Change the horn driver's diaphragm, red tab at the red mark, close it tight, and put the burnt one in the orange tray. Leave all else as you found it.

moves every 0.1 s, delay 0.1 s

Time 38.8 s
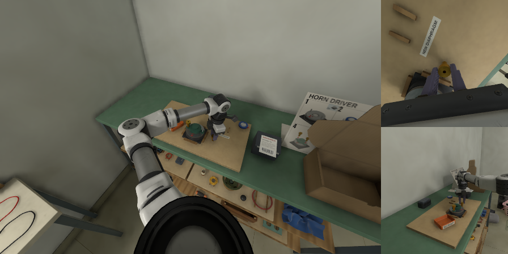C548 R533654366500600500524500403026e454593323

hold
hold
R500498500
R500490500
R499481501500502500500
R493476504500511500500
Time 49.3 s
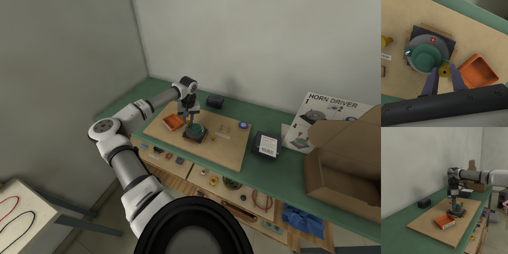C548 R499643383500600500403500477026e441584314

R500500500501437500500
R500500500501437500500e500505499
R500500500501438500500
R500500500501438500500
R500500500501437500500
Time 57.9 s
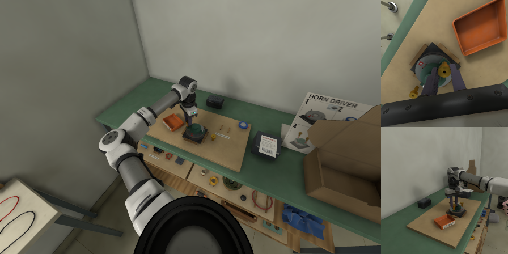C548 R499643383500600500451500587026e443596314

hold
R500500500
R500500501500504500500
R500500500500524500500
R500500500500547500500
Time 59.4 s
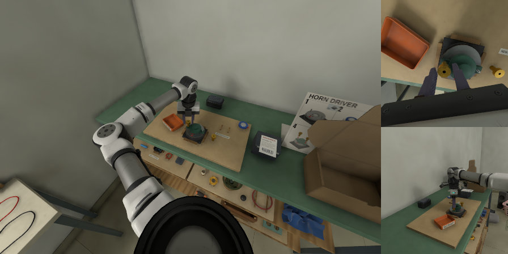C548 R499642383499600500599501488034e441589314

R500500501500563500500
R500500500500562500500
R500500500499562500500
R500500500499562500500e500499500
R500500500499562500500
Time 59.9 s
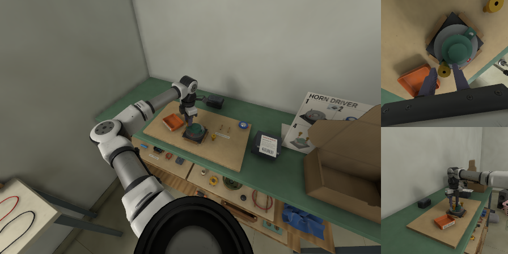C548 R499642383499600500533500406034e441586314

R500500500499562500500
R500499500499563500500
R500500500499563499500
R500501500499562499500
R499500500500562500500e499500499
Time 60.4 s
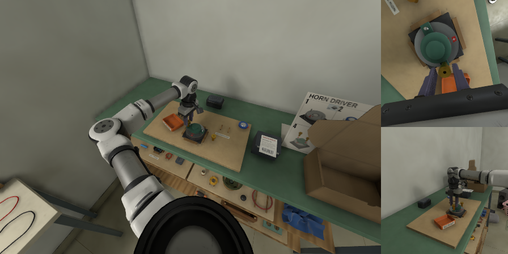C548 R499642383500600500430500428034e441585314

R500499500500562500500
R500500500499562500500
R500501500499563500500
R501500501500559500487
R500499500500538500500
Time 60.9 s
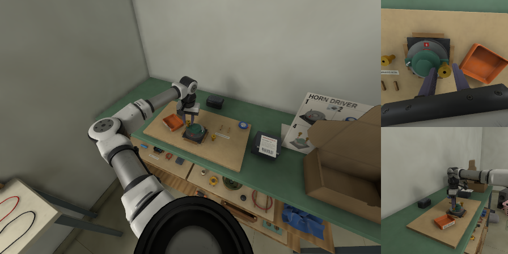C548 R499643383500600500405500530034e441584314

hold
hold
R500501500500500500500
hold
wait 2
R500501500500476500500e501504501
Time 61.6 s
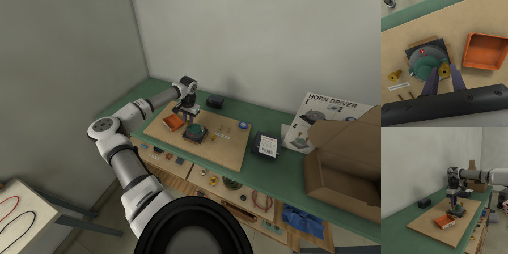C548 R499643383500600500414500551026e441583314

R500500500500451500500
R500501500501438500500
R500501500501437500500
R500501500501438500500e501504501
R500501500500438500500
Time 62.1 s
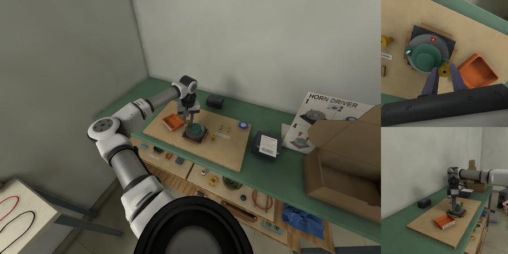C548 R499642383500600500403500476026e441583314

R500501500500437500500
R500501500501437500500e500506499
R500501500501438500500
R500501500501438500500
R500501500501438500500
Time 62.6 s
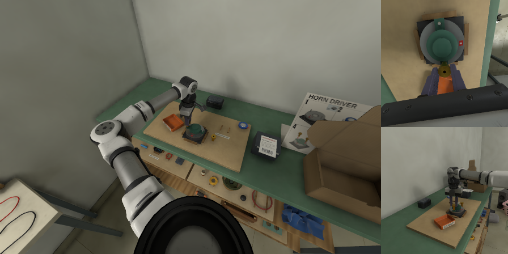C548 R499643383500600500478500403026e441587314

R500501500501437500500
R500501500501437500500
R500501500501438500500
R500501500501438500500e501506501
R500501500501438501500
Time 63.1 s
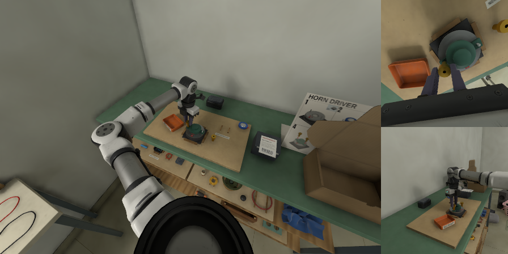C548 R499643383500600500577500436026e441588314

R500501500500437501500
R500501500501437500500e501507500
R500501499501438500500
R500501499501438500500
R501501499500438500500
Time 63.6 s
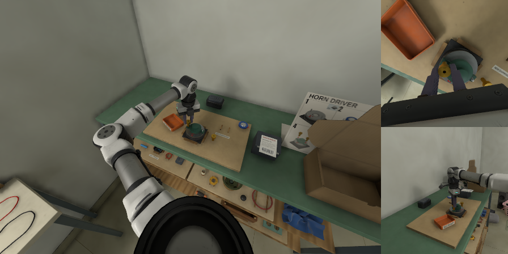C548 R499642383500600500591500541026e441590314

R501501499500437500500e502509500
R501501499500437500500
R501501499500438500500
R501501499500438500500
R501501500501442500510
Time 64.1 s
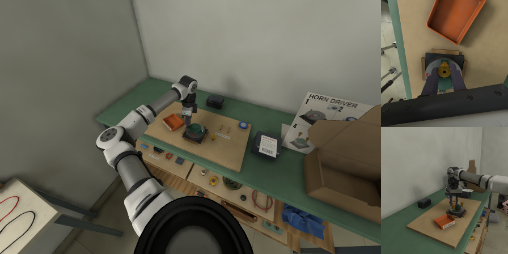C548 R499642383500600500504500600026e442594314

R501501500500462500508
R501501499500485500500
hold
R499500500500504500500
R499500501500524500500
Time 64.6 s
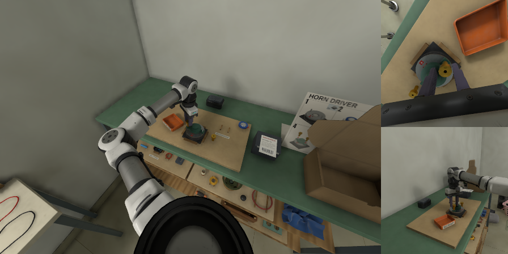C548 R499642383500600500451500587034e442596314

R500500501500546500500e499496500
R500500500500559500500
R500499500499561500500
R499499500499561500500
R500500500499562500500
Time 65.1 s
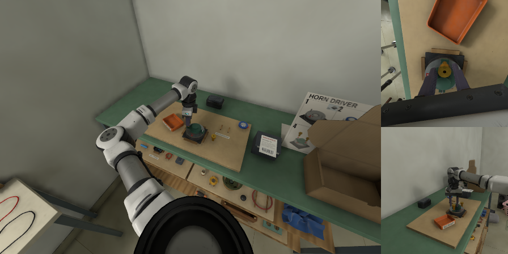C548 R499642383500600500514500599034e442593314

R500500500500562499500e499496500
R500500500500561499500
R500500500500561500500
R500500500499562500500
R500500500499562500500e500498500
